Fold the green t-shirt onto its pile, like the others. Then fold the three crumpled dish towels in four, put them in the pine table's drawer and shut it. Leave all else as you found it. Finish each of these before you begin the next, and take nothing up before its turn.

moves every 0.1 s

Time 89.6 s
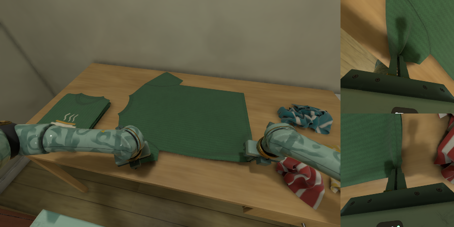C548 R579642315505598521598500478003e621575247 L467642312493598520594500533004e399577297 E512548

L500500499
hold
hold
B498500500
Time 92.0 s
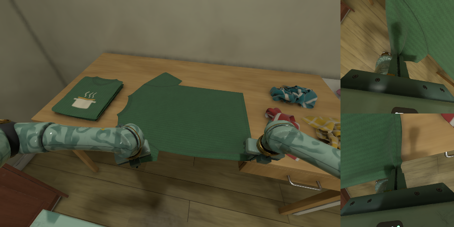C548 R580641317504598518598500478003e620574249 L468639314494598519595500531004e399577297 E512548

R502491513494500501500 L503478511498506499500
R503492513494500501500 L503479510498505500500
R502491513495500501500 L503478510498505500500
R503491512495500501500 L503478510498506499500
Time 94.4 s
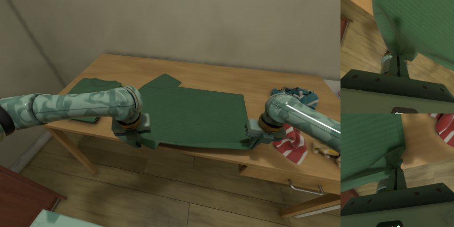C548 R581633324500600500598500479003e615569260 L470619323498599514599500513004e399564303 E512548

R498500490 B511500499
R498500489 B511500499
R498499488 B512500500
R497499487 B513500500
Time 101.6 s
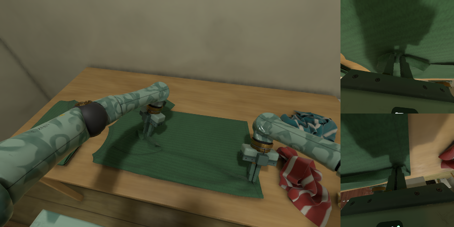C548 R576648296488582444598500479003e608575265 L473648349471591470572500431016e447575311 E512548

L501499500
R502501500500500500532 L501499501500501500507
R502501501
R501500502501500500534 L501500502500500500503
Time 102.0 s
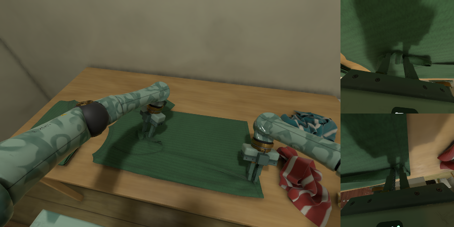C548 R577648297488582444598500479027e608575265 L474648349471591470572500430038e447575311 E512548

R501499504503500499500 L503498503501499499500
R501497506505500499500 L505496505502500498500
R501494509508500498500 L505494508505500496500
R503493513511500498503 L507492510506500494500
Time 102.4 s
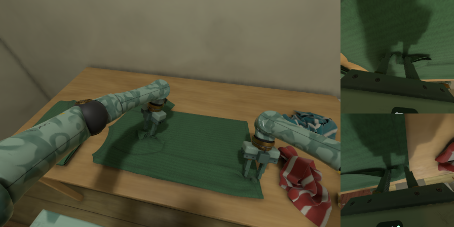C548 R578647300490587451598500479040e609574264 L476646352475593474572500431038e447574312 E512548

R503492515512500498500 L507490512507500493500
R503491517512500497500 L507489514508500493503
R504489519512500497500 L505489515508500493503
R504489520512500498500 L504489516508500492500
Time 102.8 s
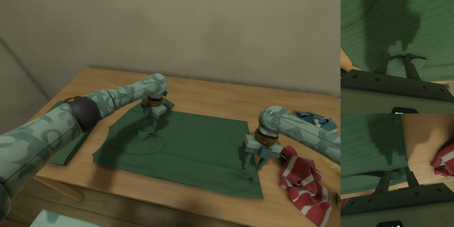C548 R579643308493594467598500479040e612572262 L478642358485598484572500430041e441572313 E512548

R505488522512500498500 L502489518508500492500
R505486525512500497500 L502488519509500492500
R506485528512500497500 L501486521510500491500
R506483530512500497500 L500485523510500490500
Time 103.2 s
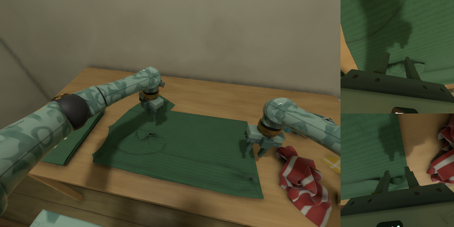C548 R582637319497599484598500479040e613569263 L479636367497600498572500431041e435571313 E512548

R506482533513500497500 L499484525511500489500
R507481535513500497500 L498483527512500489500
R507479537514500498500 L497481528512500489500
R507479536513500498500 L497481527512500489500
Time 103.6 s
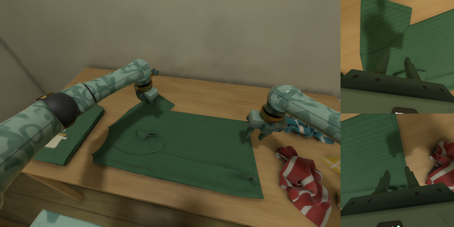C548 R585629334500600503598500479040e613567265 L479629378513598514572500431041e428569313 E512548

R505487523509500498500 L498488517508500493500
R502495508 L499496506
hold
hold
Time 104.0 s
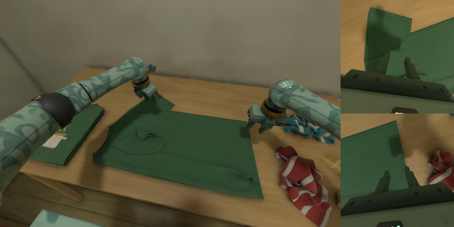C548 R586627338502600509598500479040e612566266 L478627382518597519572500431041e426569313 E512548

hold
hold
hold
R499499499
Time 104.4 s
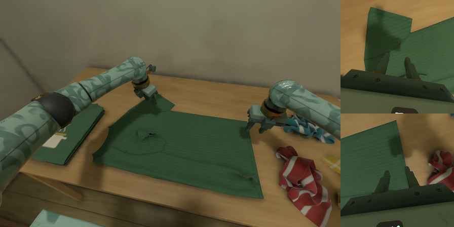C548 R586627338502600509598500479040e612566266 L478627381518597519572500431041e426569313 E512548

hold
hold
hold
hold
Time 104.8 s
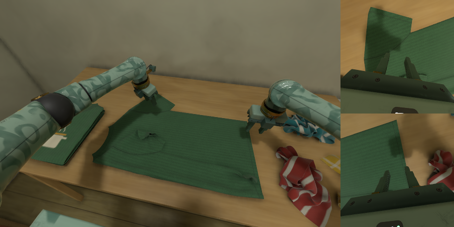C548 R585627338502600509598500479040e612566266 L478627381518597519572500431041e426569313 E512548

R500499500 L500499500
Re501505501 L500498500e497503502
Re503507501 Le495505503
Re504507501 Le494508503
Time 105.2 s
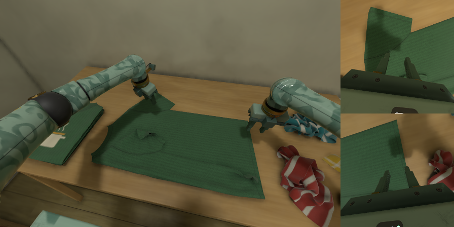C548 R585624337502600509598500479040e612565266 L478624381517597519572500431041e424568312 E512548

R500498500e505506502 Le495508503
Re505508502 Le494509504
Re506509503 L500498499e493510505
Re506510503 Le493512506
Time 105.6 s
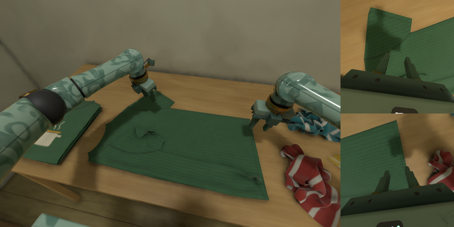C548 R585617335502600509598500479040e614562264 L478617378518597519572500431041e422565312 E512548

R500498500e507510504 Le493513506
Re507510504 Le494513507
Re507511505 Le494513507
R499499500e506511505 L500499500e494513507
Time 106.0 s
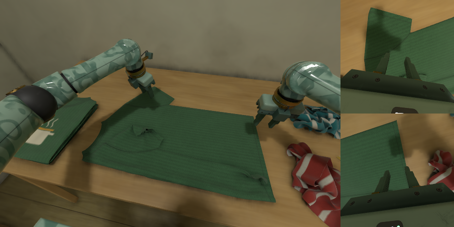C548 R584609332502600509598500479040e617558263 L477609375517597519572501431041e418563312 E512548

Re506511505 Le495513507
Re506510505 Le495512507
Re506510505 Le495512507
Re506510505 Le495512508
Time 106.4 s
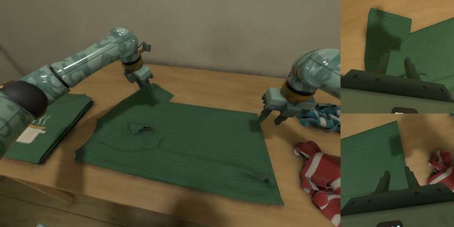C548 R583599328502600509598500479040e618552260 L476599371518597519572501431041e415558311 E512548

Re506510506 L500500500e495512508
Re505510505 Le496511508
R500500500e504508505 L501500499e497510507
Re504506504 Le497509506
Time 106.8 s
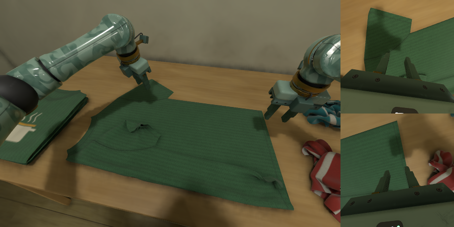C548 R582590324502600509598500479040e620548259 L475590367517597519572500431041e412554310 E512548

R500501499e503506504 Le498507505
Re502505503 Le498506504
L500500500
Re501503502 Le499504502
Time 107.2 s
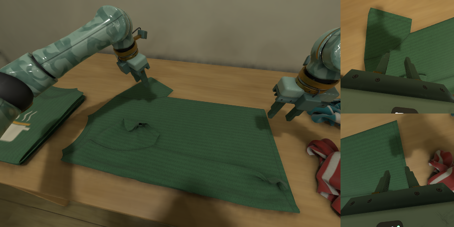C548 R582586322502600509598500479040e621546258 L475586365517597519572501431041e411552310 E512548

L500500499500500499500
hold
hold
hold
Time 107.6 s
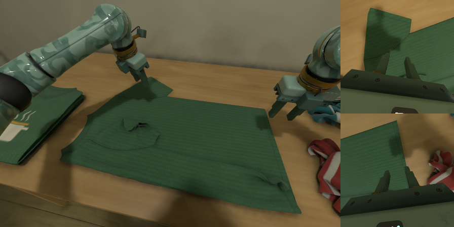C548 R582585321502600509598500479040e621545258 L475586365518597519572500431041e411552310 E512548

hold
R500501502 L500501502500499500500
R502505510499500501500 L501505512502493499500
R504510519498500501497 L501510523504487497497
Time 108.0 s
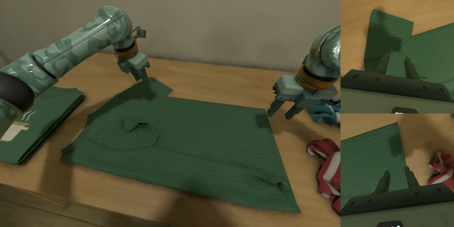C548 R582587324501600507598500479040e620546259 L475587368518596521577500436040e412553310 E512548

R505513525497500500500 L502513529505485496500
R505512526498500500500 L501513530506484497500
R505511524499500500500 L501512528506484497500
R506511522499500500500 L501511526506485497500
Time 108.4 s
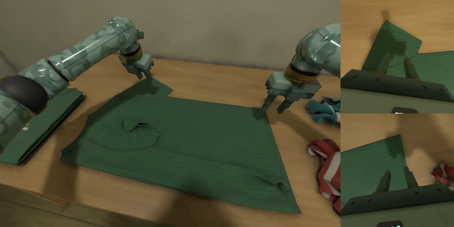C548 R585592335501600504598500479037e613548266 L476593380516593532589500455038e417556311 E512548

R505512520499500500500 L500511525506486498500
R504512519499500500500 L500512523505487498500
R504511518499500500500 L500511521505488499500
R504511516 L501511519505489499500
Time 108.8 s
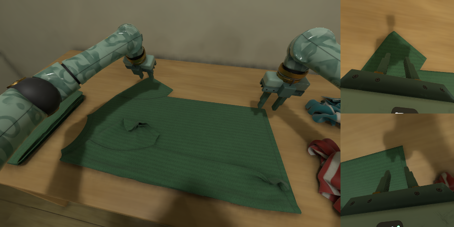C548 R586597343500600501598500479037e606551272 L476598390512591541596500472038e423557312 E512548

R503511514500500500500 L501510517504491499500
R503511512499500500500 L500510515503493499500
R502510510 L500510514503494500500
R502510508 L501510511503495500500
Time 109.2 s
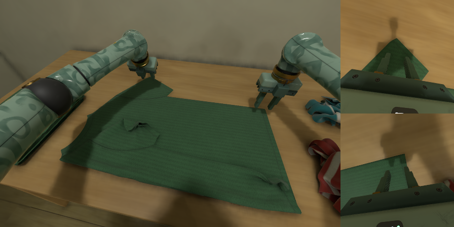C548 R588602348499600499598501479037e600552276 L476602397508589545598500482038e429559313 E512548

R502510505 L501509509502497500500
R500510503 L501509507
R500509502 L500509505501499500500
R500509501 L501508504
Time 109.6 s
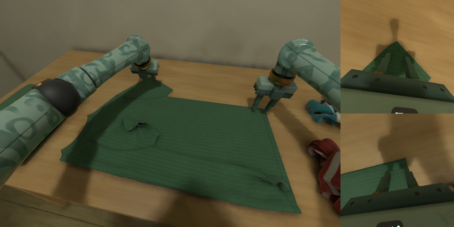C548 R588607350500600500598500479037e597554278 L477607400507588546599501484038e433559313 E512548

R500510501 L501508504
R500510500 L501508503
R500509500 L500508502
R501508500 L500507501
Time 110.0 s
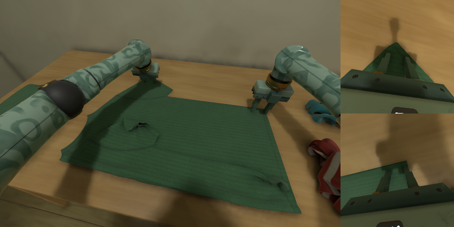C548 R588611350500600500598500479037e596556278 L477610401507588547599500484038e436560313 E512548

R500505500500500500497 L500504500500500500497
L500503500500500500496
hold
hold
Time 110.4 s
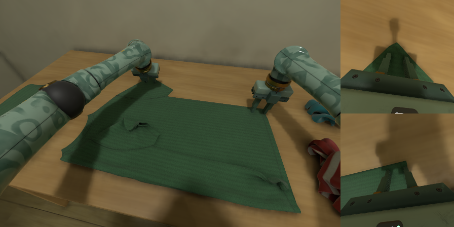C548 R588611351500600500598500479035e596556279 L477610402507588547599500484034e436561314 E512548

hold
hold
R499504500500500500492 L500503500499500500493
R497504500500500500490 L500503500499500500490
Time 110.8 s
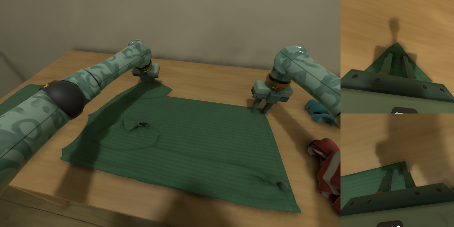C548 R588611351500600500598500479025e596556279 L477610402508588547599500484024e436560313 E512548

R496504501500500501490 L499503500499500500490
R495504501500500501490 L499503500500500501490
R495504501500500501490 L499503500500500501493
R495504500500500500493 L500503500500500500493
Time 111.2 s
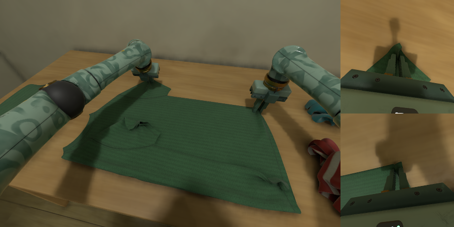C548 R586611351500600500598500479007e595556279 L477610402507588547599500484005e436560313 E512548

R495504500500500500495 L499503500499500500495
R495504501
R496504501499500501500
hold
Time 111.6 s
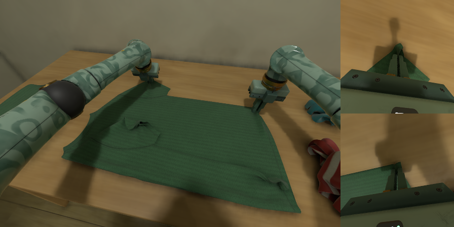C548 R585611351500600500598500479005e594556279 L477610402507588546599500484003e437560314 E512548

hold
R499504499500500501490
hold
hold
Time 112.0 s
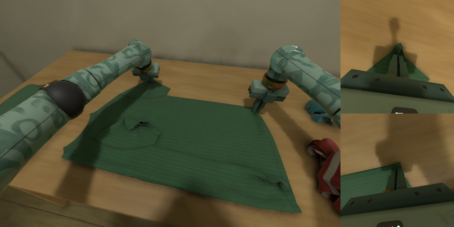C548 R585611351500600500598500479004e594556279 L477610402507588546599500484003e436560313 E512548

R499498499500500500500 L499494499
R499493498 L498484497
R499487497501500500500 L498476493499500500500
R499484495 L498473490
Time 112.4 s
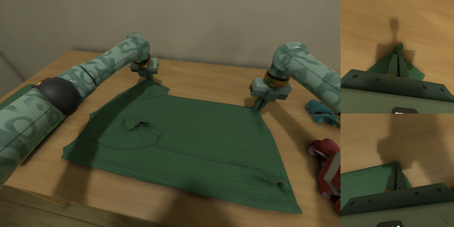C548 R585607350500600501598500479004e596555278 L477603399507589546599500484003e434559313 E512548

R499485494502500500500 L498472488498500500500
R499486493502500499500 L498473486497500501500
R499486492502500499500 L497471483497500501500e486487501
R499485491503500500500 L496467480496501500500
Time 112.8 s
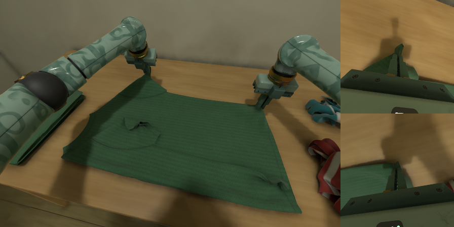C548 R584602347501600504598500479004e601553275 L476593394507590543599501484003e428555314 E512548

R498484489504500500500 L494463474494502501500
R499484487504500499500 L494461469493502501500
R498485486505500498500 L493464465493503501500
R497488484506500498500 L492470462493503501500
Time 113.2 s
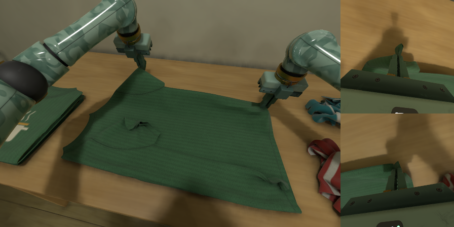C548 R583595342503599512598500479004e609552270 L473576380507593535598500480003e420548313 E512548

R497492483507500499500 L492480459494502501500
R498496482508500499500 L492490457495501501500
R497498480509500498500 L491496455495500501500
R496499478510499498500 L490499453
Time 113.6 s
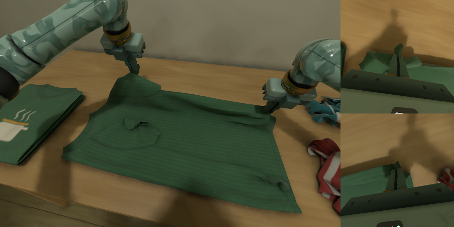C548 R582593334505597525598500479004e617553261 L469572362506595529598500479003e409544310 E512548

R497500479510499498500 L491501454497500501500
R498501482510500498500 L491503456
R498504486509500498500 L492510460
R498507488508500498500 L492518463
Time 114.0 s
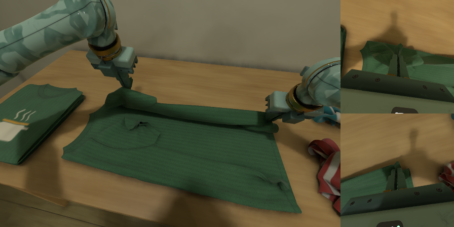C548 R581595327508592539598500479004e623555252 L465575345505596528598501479003e398543304 E512548

R498510489507500498500 L492526465
R499512490506500498500 L492531467
R499512491506500499500 L493532470
R499511491507500499500 L494530472
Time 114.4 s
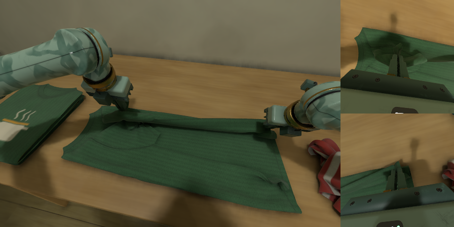C548 R581600323510588547598501479004e625559246 L462588331505596528598501479003e390548298 E512548

R499511491506500499500 L494527473
R499510491506500498500 L494525475500500500500
R499509492505500498500 L495524478502500499500
R499508493505500499500 L495522481503500499500
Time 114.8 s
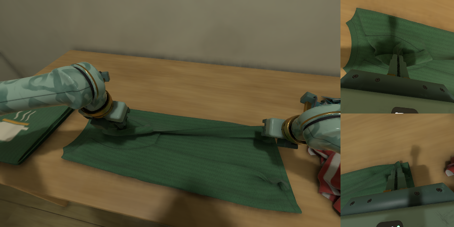C548 R580604319512583554598500479004e627562241 L459598321506595530598500479003e385553293 E512548

R499505495 L497513488
hold
L500500500
hold
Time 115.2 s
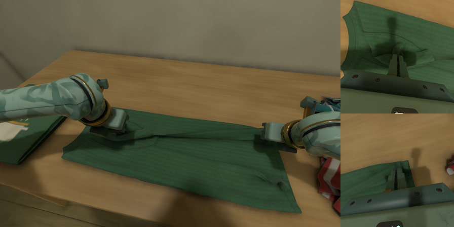C548 R580605318511582556598501479004e627562239 L459601320506595530598500479003e384554291 E512548

hold
hold
R500501496 L498502494498500501500
R499502492499500500500 L497504489497500501500
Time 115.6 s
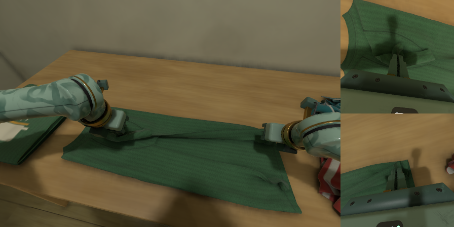C548 R580605317511582556598501479004e627562239 L458601318506596529598501479003e384554291 E512548

R499502490498500500500 L497504487497500501500
R499502490498500500500 L497504487497500501500
R499502490498500500500 L496505486496500501500
R498502490498500500500 L496505486496500500500
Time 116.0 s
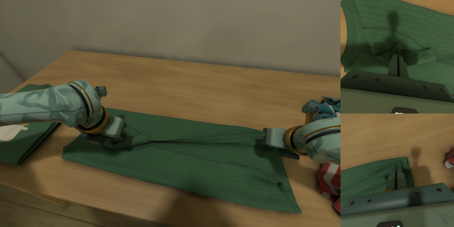C548 R579606314511584554598500479004e628562237 L457603313505597525598501479003e383554290 E512548

R498502490498500500500 L497504486496500500500
R499502490498500500500 L497504488496500501500
R500502494 L498502493
L499500497
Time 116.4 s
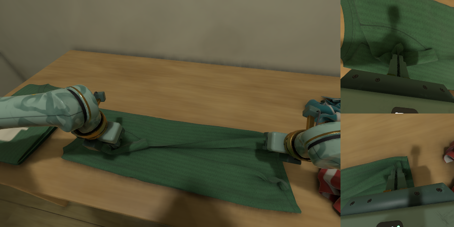C548 R579607310511585552598500479004e628562236 L456605309504598520598500479003e382554289 E512548

hold
R500499499
hold
hold
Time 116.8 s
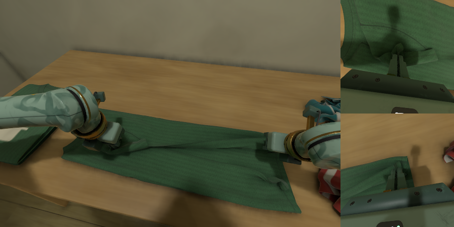C548 R579607310511585552598500479004e629562236 L456605309504598520598500479003e382554289 E512548

R500500500
R500496503 L501491507501500500500
R501490509 L504476519503500499500
R502486514 L507466528505500499500e508490511
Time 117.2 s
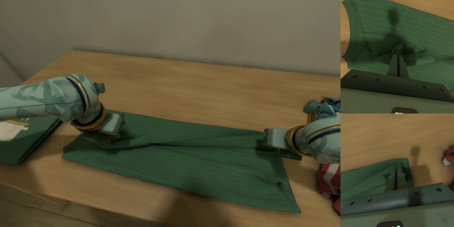C548 R579604313511585552598500479004e628561237 L457598314505597523598500479003e383552290 E512548

R503485516501500500500 L508464531505500499500
R502486515 L507467532505500499500
R503488515502500500500 L507470533505500499500
R503490516502500499500 L507474533505500499500
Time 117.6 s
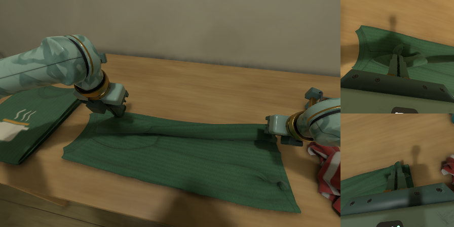C548 R580599320511584553598501479004e627560241 L461585328506595529598500479003e387548295 E512548

R503492516502500499500 L508478533505500499500
R503494517502500499500 L508481536504500499500
R503496519502500500500 L509483539504500499500
R503497520503500500500 L509486542504500500500
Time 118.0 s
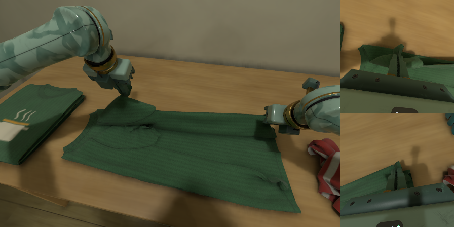C548 R582597328512583555598500479004e625560245 L464577344507594534598500479003e393546301 E512548

R504497521504500499500 L510488543504500500500
R504497518504500499500 L509490538504500499500e520506512
R503497514504500499500 L506493529504500499500
R501498506504500499500 L502498514504500499500
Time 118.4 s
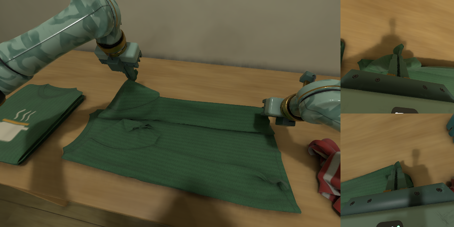C548 R583596334512580559598501479004e623561248 L468574358508592538598500479003e402547306 E512548

R500500498505500498500 L499504497505500499500
R499501491506500498500 L496512482504500500500
R497502486507500499500 L493518471504500500500
R497504484507500499500 L492522466504500499500
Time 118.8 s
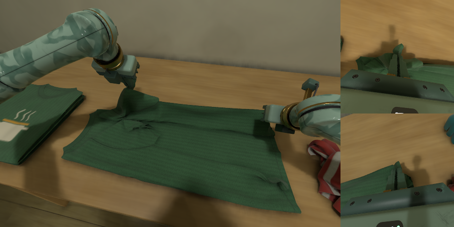C548 R582597331514573566598501479004e625563244 L466580350509589544598501479003e397550303 E512548

R498505484506500499500 L491524465503500499500
R499505486505500498500 L492524468502500500500
R498506488505500498500 L494522473502500500500
R499507490504500499500 L494521476
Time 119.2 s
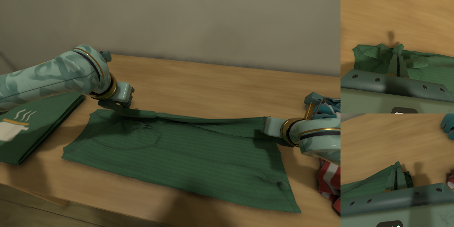C548 R582599326516568571598500479004e627565238 L463588339510588547598501479003e389555296 E512548

R499507491503500499500 L494521477501500500500
R499507492503500499500 L495521479
R499508492 L495521481501500500500
R499507494502499500500 L496517485
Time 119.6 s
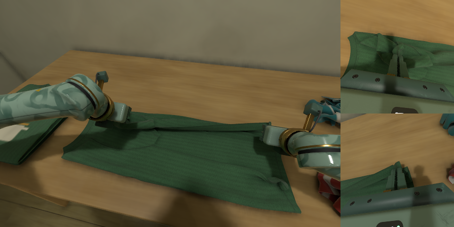C548 R581603322516565574598500479004e627567234 L460599329510587549598501479003e384558290 E512548

L498508492
R500500499
hold
hold
